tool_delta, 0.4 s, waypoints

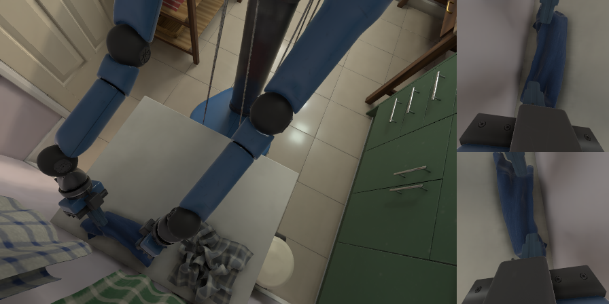R -321 675 -13, 16 77 -62, -38 -53 -76, 0. L -196 675 -77, -61 73 -29, 36 59 72, 0. Base. Camera 1521, 8 95 30, 100 -8 0

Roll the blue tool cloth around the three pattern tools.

R496500503497492500500 L502501505505493501500 B500500500
